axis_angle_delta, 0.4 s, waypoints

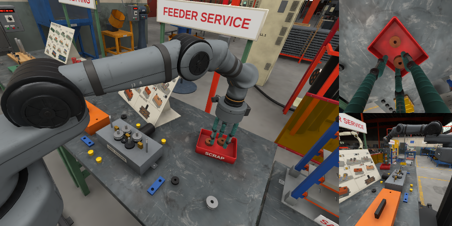R 700 -125 889, 1 0 -100, 92 38 1, 47. Base. Camera 178 -286 1385, 60 53 -60, 70 -71 7

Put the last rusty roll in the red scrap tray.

position: 0.1 0.0 -0.3; rotation: 0.37 -0.10 -0.92 0.4; gripper: 3.6
base: 0.0 0.0 0.0
